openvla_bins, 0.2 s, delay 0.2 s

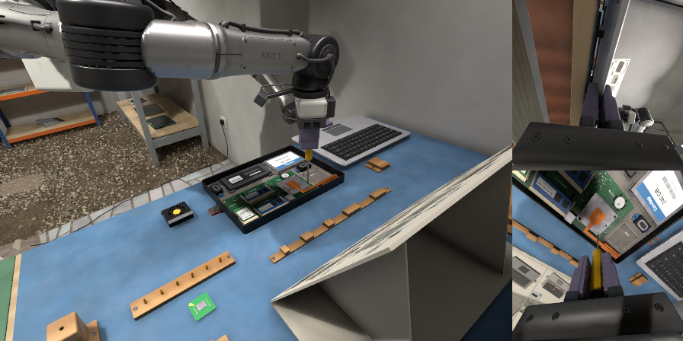R 114 -65 590, 7 84 54, 5 -54 84, 16. L 244 -154 942, 55 42 -72, -6 -84 -54, 5. Base. Camera 406, -7 -84 -54

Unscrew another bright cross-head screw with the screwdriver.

128 127 129 134 203 178 0 128 128 128 128 128 128 0 128 128 128
